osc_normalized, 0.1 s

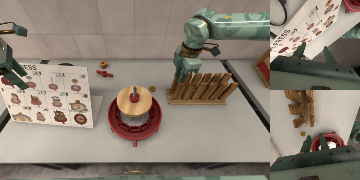R 478 -195 1061, 0 1 -100, -99 -16 0, 28. L 403 373 1139, 0 -1 -100, -85 -52 1, 61. Base. Head -1 52. Camera 120 -2 1434, 62 -1 -79, -1 -100 0

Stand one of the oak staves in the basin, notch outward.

[0.019, -0.049, -0.017, -0.001, -0.004, -0.059, 0.50, 0.000, 0.000, 0.000, 0.000, 0.000, 0.000, -0.10, 0.000, 0.000, 0.000, 0.000, 0.000]
